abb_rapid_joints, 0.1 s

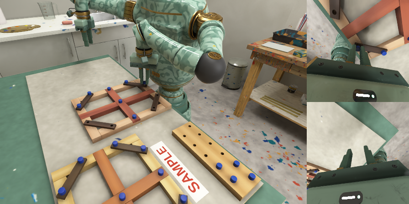R joints 120 68 -90 131 -117 121 79, 386 -278 140, 1 -1 -100, -84 -55 0, 36. L joints 92 36 -78 133 131 -124 -8, 361 116 56, 1 -1 -100, 55 -84 1, 13. Torso joints 240. Base. Camera 840 612 454, -59 -54 -60, -68 73 1
T_ROB_R: MoveAbsJ [119.8,67.8,-90.2,130.5,-116.5,121.3,79.0], vmax, fine, tool0;
T_ROB_R: g_MoveTo 36.0;
T_ROB_L: MoveAbsJ [92.1,36.2,-78.3,133.3,130.6,-123.5,-7.6], vmax, fine, tool0;
T_ROB_L: g_MoveTo 13.4;
Set_torso [240.0];
Set_base [0.0,0.0,0.0];

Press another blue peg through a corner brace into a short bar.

T_ROB_R: MoveAbsJ [119.8,67.7,-90.2,130.4,-116.5,121.3,78.9], vmax, fine, tool0;
T_ROB_L: MoveAbsJ [91.1,36.2,-78.6,133.4,129.2,-123.4,-7.8], vmax, fine, tool0;
T_ROB_L: g_MoveTo 0.0;
Set_base [0.0,0.1,0.0];
